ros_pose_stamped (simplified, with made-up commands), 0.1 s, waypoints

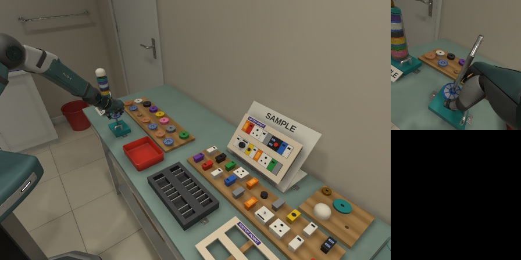R 129 665 88, -31 23 -92, 59 81 0, 29, tips 15 16 125, 15 76 125, 6 45 64. Base. Camera 762 -243 718, -19 79 -58, 98 22 -1
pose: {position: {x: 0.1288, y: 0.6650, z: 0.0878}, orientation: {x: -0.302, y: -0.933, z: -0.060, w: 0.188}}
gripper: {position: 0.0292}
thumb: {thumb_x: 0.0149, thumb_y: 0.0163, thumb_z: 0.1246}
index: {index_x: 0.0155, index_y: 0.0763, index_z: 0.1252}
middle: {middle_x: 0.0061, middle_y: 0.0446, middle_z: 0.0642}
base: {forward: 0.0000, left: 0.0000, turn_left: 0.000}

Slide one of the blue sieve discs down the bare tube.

pose: {position: {x: 0.1293, y: 0.6648, z: 0.0428}, orientation: {x: -0.304, y: -0.932, z: -0.062, w: 0.187}}
gripper: {position: 0.0150}
thumb: {thumb_x: 0.0157, thumb_y: 0.0223, thumb_z: 0.1246}
index: {index_x: 0.0154, index_y: 0.0713, index_z: 0.1251}
middle: {middle_x: 0.0061, middle_y: 0.0446, middle_z: 0.0641}
base: {forward: -0.0001, left: 0.0000, turn_left: 0.000}
